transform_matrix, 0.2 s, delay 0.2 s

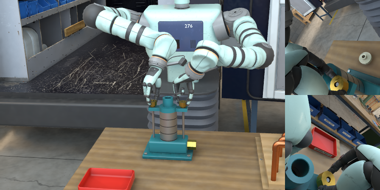R 505 -54 191, 1 0 -100, 89 -46 0, 12, tips 13 22 104, 14 56 106, 6 38 53. L 505 51 192, 1 0 -100, 46 89 0, 12, tips 13 -23 104, 13 -57 105, 5 -37 53. Base. Camera 1831 192 673, -93 -19 -32, -19 98 -4
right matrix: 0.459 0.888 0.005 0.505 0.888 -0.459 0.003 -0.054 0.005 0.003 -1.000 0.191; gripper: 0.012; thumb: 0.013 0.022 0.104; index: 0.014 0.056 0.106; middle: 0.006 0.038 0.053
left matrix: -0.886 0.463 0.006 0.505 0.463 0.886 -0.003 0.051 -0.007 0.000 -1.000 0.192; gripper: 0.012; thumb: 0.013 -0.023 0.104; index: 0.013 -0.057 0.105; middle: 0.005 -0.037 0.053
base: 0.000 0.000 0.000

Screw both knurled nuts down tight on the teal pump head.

right matrix: -0.073 0.997 -0.006 0.504 0.997 0.073 -0.001 -0.054 -0.001 -0.006 -1.000 0.191; gripper: 0.015; thumb: 0.013 0.021 0.104; index: 0.013 0.057 0.106; middle: 0.006 0.037 0.054
left matrix: -0.997 -0.074 -0.001 0.504 -0.074 0.997 0.005 0.051 0.000 0.005 -1.000 0.193; gripper: 0.014; thumb: 0.013 -0.021 0.104; index: 0.013 -0.059 0.105
